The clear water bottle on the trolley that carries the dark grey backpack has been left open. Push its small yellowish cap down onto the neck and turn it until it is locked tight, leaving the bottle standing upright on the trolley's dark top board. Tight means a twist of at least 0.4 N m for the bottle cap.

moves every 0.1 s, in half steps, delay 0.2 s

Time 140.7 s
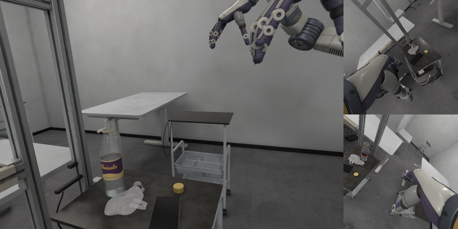C514 R550486437500600500407500537096t515488623i521606624m504606625r487607622l472604602e633480467 L547499329500600500593500463096t515512623i521394624m504394625r487393622l472396602e587493251

hold
B505500500
B517500500
B534500500
B548500500
B556500500
B556500500
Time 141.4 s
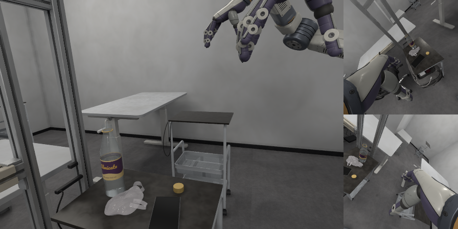C514 R539485441499600500407499537096t515488623i521606624m504606625r487607622l472604602e622480471 L537498333499600500593501463096t515512623i521394624m504394625r487393622l472396602e576493255

B549500500
B535500500
B518500500
hold
hold
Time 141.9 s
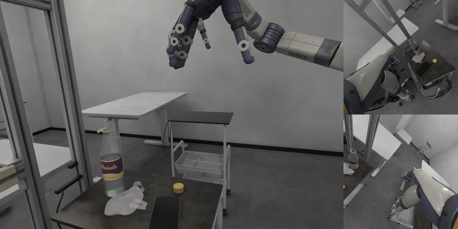C514 R517487450501600500407501537096t515488623i521606624m504606625r487607622l472604602e602480479 L514499342501600500593499463096t515512623i521394624m504394625r487393622l472396602e556493263

hold
hold
hold
hold
hold
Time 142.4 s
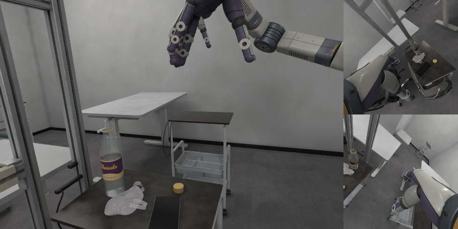C514 R519486450500600500407500537096t515488623i521606624m504606625r487607622l472604602e602480479 L516499342500600500593500463096t515512623i521394624m504394625r487393622l472396602e556493263

hold
hold
Ri501500500r500487501l500497502
Ri502500500m501500500r500460494l502476507
Rm502500500r502439468l506444494
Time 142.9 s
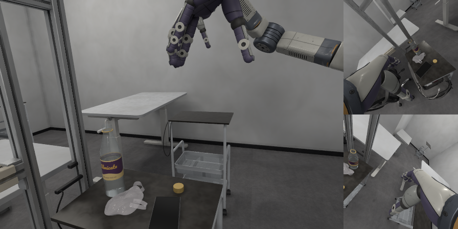C514 R519486450500600500407500537096t515488623i521606624m504606625r487604622l472604603e602480479 L516499342500600500593500463096t515512623i521394624m504394625r487393622l472396602e556493263

Ri502500500m502500500r503448451l507439465
Rr502475452l504461454
Rr501495473l502489464
Rl500500488
Rt500502501i500497501m500498500l501501494 Lt500498501i500502501m500502500r500502500l500502501
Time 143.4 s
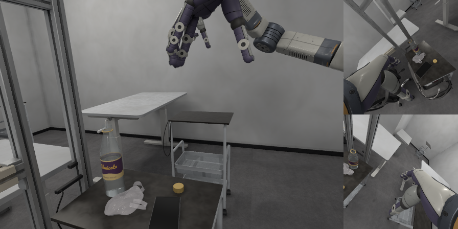C514 R519486450500600500407500537096t515488623i524605624m506606625r490540569l478538565e602480479 L516499342500600500593500463096t515512623i521394624m504394625r487393622l472396602e556493263

R496510491500496500500t500512501i500485501m500488500 L493508500507498500500t500496501i500505501m500505500r500505500l500503502
R492524479500492500500 L478520501516496498500t500496501r500505500
R484548457500488500500t500513501i500489500m500488500 L460542502528492498500t500496501i500502501m500501500l500502501
R479566439500484500500t500512500i500490500m500488500 L442560504537490496500t500499500m500501500
R474582428500482500500t500513500i500489500m500488500 L431572507541488496500m500501500
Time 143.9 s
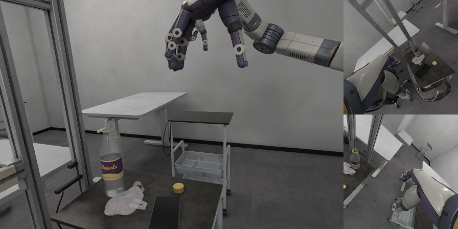C514 R518490446500600500406500533078t515500624i524590626m506594625r490540566l479539560e601483479 L512502342501600509594503465094t515508624i521399625m504398625r488398622l472399604e558496260

R472586426500482500500t500511500i500489500m500488500 L427576508544488496500i500501500
R474586428500482500500t500504500i500499500m500498500r500500499 L428576509544486496500
R474586428500482500500t500499500i500498500m500499500e473540480 L432578511544486496500
R475588430500480500500t500503500i500498500m500496500e476540480 L430576512544486496500
R476590431500480500500e474544477 L430578515543488499500
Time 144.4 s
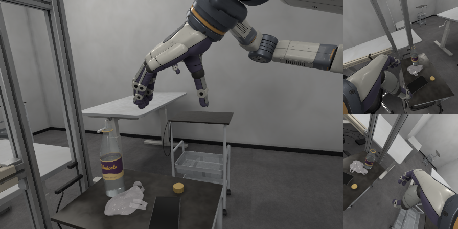C514 R511510429500600500402500519055t515512625i524581626m506583625r490540566l479539559e594493475 L496519346502591542597509477093t515507624i521400626m504399625r488398622l472399604e563506254

R478592435500480500500e478548479 L431578517543488499500
R477594436498482501500t500509499i500495499m500496499l500500499e478548476 L431578520544486496500
R478596437498482501500t500501500i500499500m501500500l500501500 L432578521544486496500e481532518
R477596440500482500500i500501500l500500501 L431578524544486496500e476532525
R480596443500482500500m500501500r500500501l500500501 L435578529542488497500
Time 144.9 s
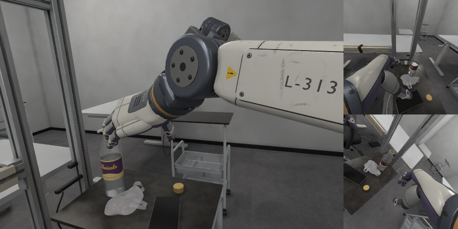C514 R506532413500600500400500503041t515519624i524575625m506576625r490540566l479539559e588504469 L479537351498570571599512491094t515507624i521399626m504399625r488398622l472399604e562513255

R481600445500482500500i500501500 L437580532544488496500
R483604448498480501500 L439578538544488496500
R482604454498480501500 L438576541542486497500
R485604462500482500500 L440572547542486497500
R489604466500484500500 L445570551542488497500
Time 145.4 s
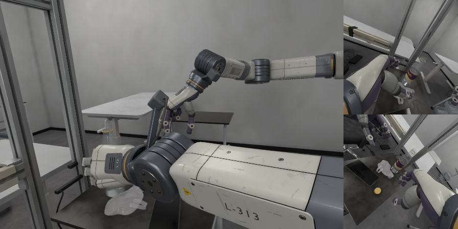C514 R501556400500600500401500487046t515516625i524577626m506577625r490540566l478539560e584517462 L464554360492541591599509504094t515507624i521399626m504399625r488398622l472399604e555527265

R490602473500482500500e499550478 L455566554542488497500
R493596480498482501500e501544484 L463558555542486497500
R496576491500484503500 L475544552539488497500
R499556496500486503500 L486530542532490497500
R499532498500490500500 L494516526520492498500
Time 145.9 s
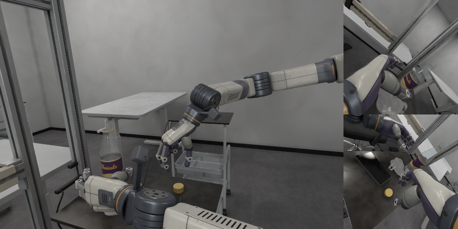C514 R499579394500600500404500473046t515516625i524577626m506577625r490540566l478539560e584528457 L453567373484509598599503516094t515507624i521399626m504399625r488398622l472399604e559563293

hold
R500502500 L500500503503498500500
hold
hold
hold
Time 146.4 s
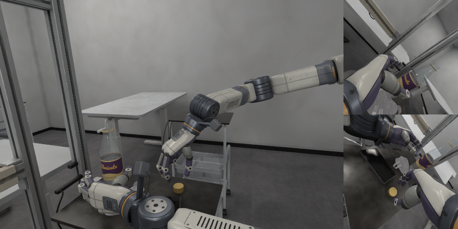C514 R499584394500600500405500469046t515516625i524577626m506577625r490540566l478539560e584530456 L453569376480500598598500520094t515507624i521399626m504399625r488398622l472399604e561569301

L498500501
R499504496 L496496515
R500510493 L493494535
R500524493 L489494567
R500532497 L484500588
R500538500 L481500594
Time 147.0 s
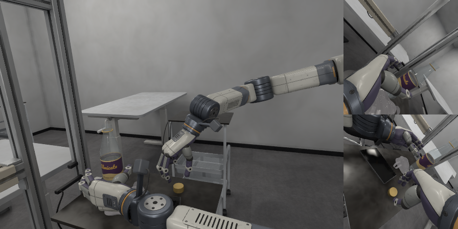C514 R499585393500600500405500469046t515516625i524577626m506577625r490540566l478539560e584531455 L452569380480500598598500520094t515507624i521399626m504399625r488398622l472399604e559568306

R500534500 L482500586
R500526500 L486500564
R500516500 L492500545
R500508500 L496500522
hold
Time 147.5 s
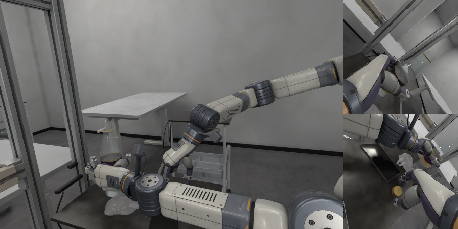C514 R499592393500600500405500469046t515516625i524577626m506577625r490540566l478539560e585535454 L448569399481500598598500519094t515507624i521399626m504399625r488398622l472399604e555566323

hold
hold
hold
R500500500t500505500i500495500m500496500 Lt500494500i500505500m500505500r500505500
hold
Rt500505500i500495500m500496500 Lt500494500m500505500r500505500
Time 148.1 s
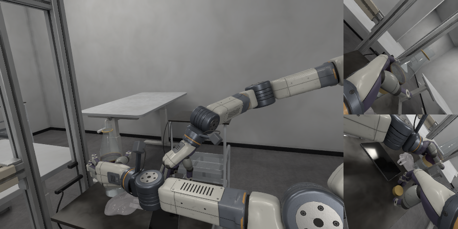C514 R499593393500600500405500469044t515517625i524576626m506576625r490540566l478539560e585535454 L448568401480500598598500520091t515506624i521401626m504400625r488399622l472399604e555565324

Rt500505500i500494500m500496500 Lt500494500i500504500m500505500r500505500
Rt500505500i500494500m500496500 Lt499494500i500504500m500505500r500505500
Rt500505500i500494500m500496501 Lt499494500i500504500m500505500r500505500
Rt500505500i500494500m500496501 Lt500494500i500504500m500505500r500505500l500496498
Rt500500499i500499500m500495500 Lt500494500i500504500m500505500r500505500
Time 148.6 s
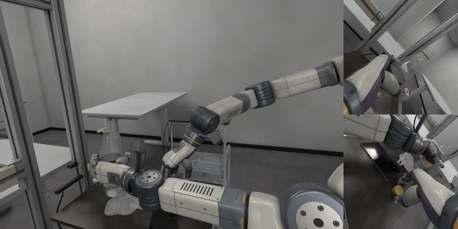C514 R499593393500600500405500469030t515524625i524568626m506570625r490540566l478539560e585535454 L448569401480500598598500520073t515496624i521408626m504408625r488408621l472399604e555565324

Rm500494499 Lt500495500i500504500m500505500r500505500
Rm500494499 Lt500495500i500504500m500505500r500505500
Rm500497500 Lt500496500i500504500m500505500r500505500
Rt501509499i499494499m500498499r500500499l501500499 Lt500496500i500504500m500505500r500505500
Rt501518496i499490497m500495497r500500497l501500497 Lt500497500i500504500m500505500r500505500
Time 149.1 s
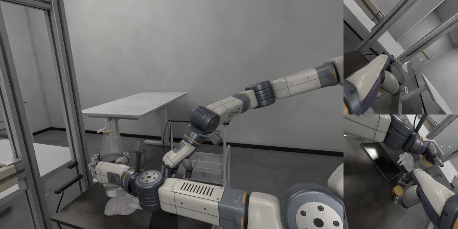C514 R499593393500600500405500469028t515523624i524567626m506564626r490540566l478539560e585535454 L448569401480500598598500520059t515489624i521414626m504416625r488416621l472396602e555565324

Rt502524493i498487496m500491495 Lt500497500i500504500m500505500r500505500
Rt501519495i498489497m500492497r500500497 Lt500497500i500505500m500505500r500505500
Rr500500497l501500497 Lt500497500i500505500m500505500r500505500
Lt500497500i500505500m500505500r500505500
Rr500500497 Lt500497500i500505500m500505500r500505500
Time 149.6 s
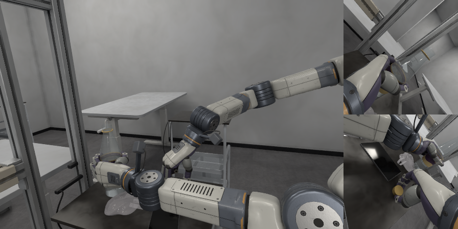C514 R499593393500600500405500469024t514525624i524566626m506563625r490540563l479539556e585535454 L448569401480500598598500520047t515484624i521421626m504424625r488423622l472396602e555565324

Rr500500497l500500498 Lt500503500i500505500m500505500r500505500
Lt500503500i500506500m500505500r500505500
Rr500501497l500500498 Li500506500m500505500r500505500
Li500501500m500505500r500505500
Lm500505500r500505500
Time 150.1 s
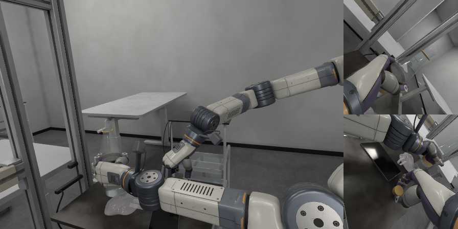C514 R499593393500600500405500469024t514525624i524566626m506563625r490540559l479539553e585535454 L448569401480500598598500520041t515485624i521429626m504431625r488431622l472396602e555565324

Rt502518495r499501499l500501499 Lm500505500r500505500
Lm500505500r500505500
Lm500505500r500499500
Rr500502499l500501499 L500500500m500505500
Lm500505500
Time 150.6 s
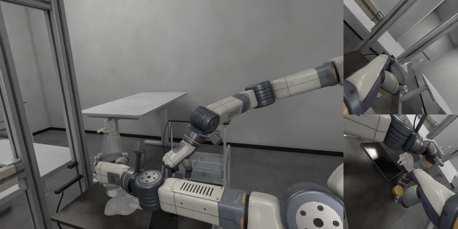C514 R499593393500600500405500469024t514525624i524566626m506563625r490541557l479540552e585535454 L448569401480500598598501520038t515487624i521428626m504439625r488436622l472396602e555565324

Lm500505500
Lt500498500i500502500m500501500r500501500
Lt501487499i500506499m500502499
Lt502477496i500511497m500504497r500503499l500501500
R501498502 Lt502473494i500513496m500507496r500504499l500501501
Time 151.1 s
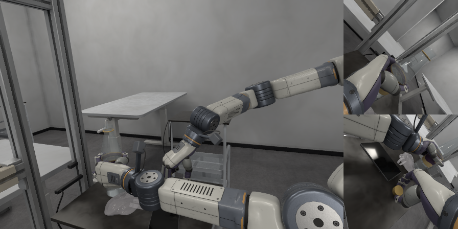C514 R499593393500600500405500469024t514525624i524566626m506563625r490543556l478541551e585535454 L448569401480500598598500520034t515485624i521430625m504442626r488435622l472396602e555565324

R505482504 Lt501478495m500508496
R513462511 Lt500481496i500511498m500510496r500503499
R527434525e512466548 Lr500504499
R543418540e521458568 L500498500e495494493
R555408550e532456580 L500488500500502500500
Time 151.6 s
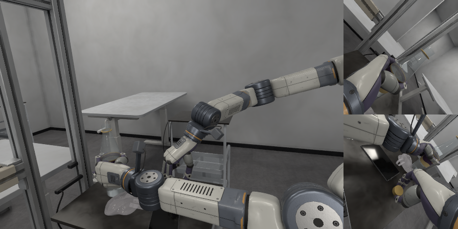C514 R501587395500600500405500469024t514525624i524566626m506563625r490543556l478541551e586533458 L448568401480500598598500520020t516475622i521436624m504445624r488438621l472397603e555565325

R563412554t503521494i499488496l500501500e537458579 L500474500500506500500
R564412555t503523493i499487496m499491496 L506454505500508500500
R565410557t504525492i498486495m499490496 L520442511500510500500
R565410554 L549442524500510500500
R564410553 L575456533500512500500
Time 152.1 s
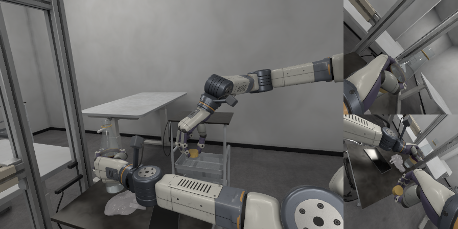C514 R515565408499600500405499469024t515526624i525565625m506563625r490543556l478542551e595522477 L449562402485500599599500515020t515475622i521437624m503445624r488438621l472397603e552562318

R561408552 L593472542500512500500
R559406552e549452551 L599486543500512500500
R553402548e543446543 L602496543500512500500
R550400543e540446536 L602500543500512500500e492482474
R539404534 L600504542499512498500e495484476
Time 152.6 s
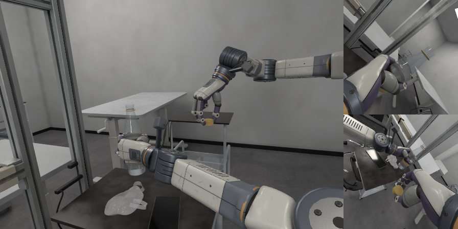C514 R529543420500600500405500469024t515526624i524566625m505562625r490543556l478542551e606512489 L470556411494500600600500506020t515475622i521437624m503445624r488439621l472397603e549554301

R529410524 L600504542498512501500e496484483
R516428513 L599506540498512501500e496488488
R507450507t502518495i498489497m500494498 L600508537500512500500
R501474502 L600508537500512500500
L603510538500512500500
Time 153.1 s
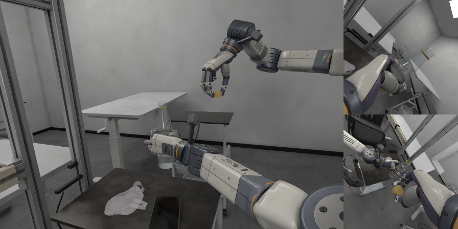C514 R536524425500600500405500469024t515526624i524566625m505563625r490543556l478542551e610502492 L494557421503500600600500497020t515475622i521437624m503445624r488438621l472397603e548552297

L603508535498512501500
L604510532500512500500
L604510529500512500500
Rt501517496 L602512526500510500500
L589508518498510501500
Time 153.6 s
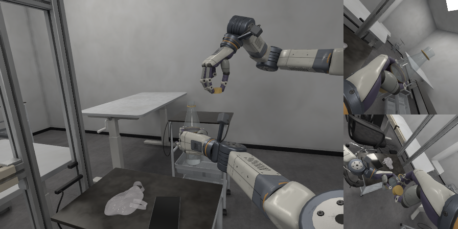C514 R535523425500600500405500469024t515526624i524566626m505563625r490543556l478542551e610502492 L519560429512500599599500488020t515476622i521437624m503445624r488439621l472397603e550555298

L575508513498512501500
L553504506500510500500
L537502503500508500500
L517500500
L507500500
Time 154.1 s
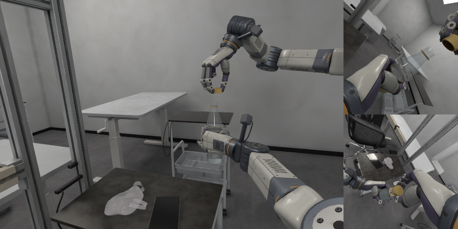C514 R535523425500600500405500469024t515525624i523566625m505563625r490543556l478542551e610502492 L536562432519500598598500481020t515476622i521437624m503445624r488439621l472397603e552558299

Lt501484497m501508496r500503499
hold
hold
R501512502
R500524503
